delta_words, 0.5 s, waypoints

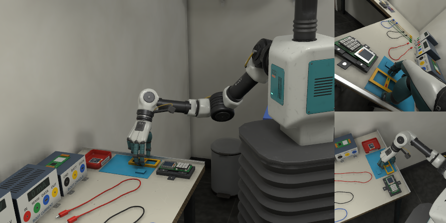R -116 660 1308, 0 100 0, -34 0 -94, 55, tips 15 12 124, 24 82 125, 6 82 125, -10 40 66, -21 39 60. Base. Camera 1545, -2 34 94, 100 5 0

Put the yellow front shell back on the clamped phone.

R down 9 close 6t500505500i500495500m500495500r500500500l501500499 B500500500
